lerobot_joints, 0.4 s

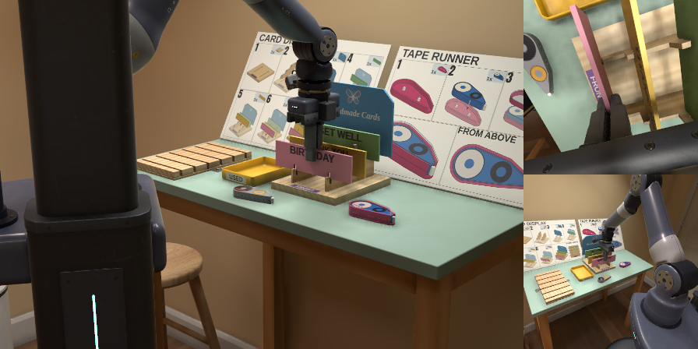R joints 63 48 81 0 51 82, 286 -438 83, 0 0 -100, 58 -81 0, 4. Torso joints 541. Base. Camera -1267 -36 514, 94 -18 -28, -19 -98 -1
{"j1.pos": 62.7, "j2.pos": 48.0, "j3.pos": 81.0, "j4.pos": 0.2, "j5.pos": 51.1, "j6.pos": 81.6, "grip.pos": 4, "t1.pos": 540.8, "forward.pos": 0.0, "left.pos": 0.0, "turn_left.pos": 0.0}

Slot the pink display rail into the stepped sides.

{"j1.pos": 62.8, "j2.pos": 50.2, "j3.pos": 81.3, "j4.pos": 0.2, "j5.pos": 48.6, "j6.pos": 81.5, "grip.pos": 0, "t1.pos": 540.8, "forward.pos": 0.2, "left.pos": 0.1, "turn_left.pos": 0.0}
